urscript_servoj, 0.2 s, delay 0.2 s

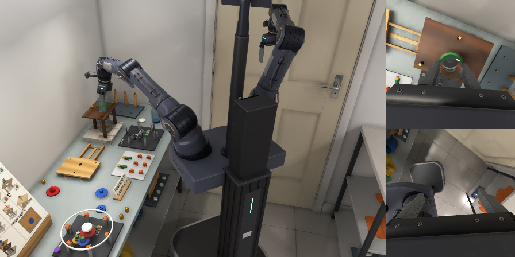R joints 44 -23 18 100 -11 93 -28, 241 -368 509, 0 0 -100, 0 -100 0, 110. L joints 12 63 -1 37 -30 70 61, 674 403 220, 8 20 -98, 92 -40 -1, 46. Torso joints 581. Base. Camera -1039 692 1165, 74 -37 -56, -44 -90 2
servoj([0.7735, -0.4035, 0.3180, 1.7411, -0.1871, 1.6240, -0.4948]) # right
rq_move(0) # right
servoj([0.2129, 1.1024, -0.0175, 0.6440, -0.5317, 1.2246, 1.0683]) # left
rq_move(149) # left
set_torso([0.581])
set_base([0.000, 0.000, 0.0000])

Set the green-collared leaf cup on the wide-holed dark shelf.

servoj([0.2237, 1.1306, -0.0228, 0.6546, -0.5321, 1.1832, 1.0774]) # left
rq_move(162) # left
set_base([0.000, 0.000, 0.0004])
